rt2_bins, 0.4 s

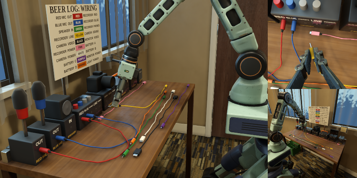R 549 109 87, 31 14 -94, 39 -92 -1, 11. Base. Camera 87 1077 480, 35 -89 -30, -93 -35 -3

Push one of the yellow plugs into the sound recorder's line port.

0 156 134 117 128 128 64 255 128 128 128
